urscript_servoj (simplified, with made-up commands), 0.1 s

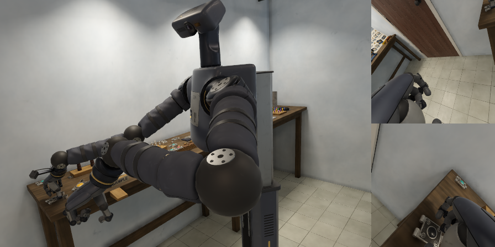R joints 54 4 -24 32 -12 -65 65, 735 -263 10, 0 0 -100, 69 -72 0, 30, tips 16 16 107, 16 78 108, 6 43 74, -10 40 66, -21 39 59. L joints 58 67 -71 128 44 -65 55, 470 230 152, 0 0 -100, -98 20 0, 29, tips 16 -17 107, 17 -77 108, 6 -44 74, -10 -40 66, -22 -39 59. Torso joints 781. Base. Camera 306 827 521, -17 -96 -22, -98 20 -9
right: servoj([0.9503, 0.0654, -0.4141, 0.5649, -0.2090, -1.1426, 1.1287])
right: rq_move(175)
right: set_thumb([0.016, 0.016, 0.107])
right: set_index([0.016, 0.078, 0.108])
right: set_middle([0.006, 0.043, 0.074])
right: set_ring([-0.010, 0.040, 0.066])
right: set_little([-0.021, 0.039, 0.059])
left: servoj([1.0046, 1.1718, -1.2360, 2.2411, 0.7719, -1.1415, 0.9557])
left: rq_move(179)
left: set_thumb([0.016, -0.017, 0.107])
left: set_index([0.017, -0.077, 0.108])
left: set_middle([0.006, -0.044, 0.074])
left: set_ring([-0.010, -0.040, 0.066])
left: set_little([-0.022, -0.039, 0.059])
set_torso([0.781])
set_base([0.000, 0.000, 0.0000])

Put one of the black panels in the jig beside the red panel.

right: servoj([0.9542, 0.0560, -0.4176, 0.5144, -0.2182, -1.1008, 1.1481])
right: rq_move(174)
right: set_thumb([0.017, 0.016, 0.107])
right: set_index([0.016, 0.079, 0.108])
right: set_middle([0.006, 0.043, 0.073])
right: set_ring([-0.010, 0.040, 0.065])
left: servoj([1.0047, 1.1721, -1.2359, 2.2421, 0.7717, -1.1420, 0.9561])
left: rq_move(180)
left: set_index([0.017, -0.076, 0.108])
left: set_middle([0.006, -0.044, 0.073])
left: set_little([-0.021, -0.040, 0.059])
set_base([0.000, 0.000, 0.0004])
